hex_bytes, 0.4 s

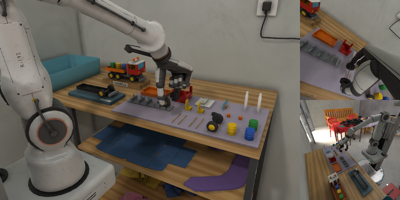R 68 369 866, 1 100 1, 61 -1 79, 50, tips 22 17 177, 22 113 178, 9 62 90, -14 58 81, -31 59 73. Base. Camera 465, -1 40 92, 100 3 0

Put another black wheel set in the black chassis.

CCA75E8027F17FB7FBBD78008008008008008008008177ED7FA8267F27FA80C7F9800800800
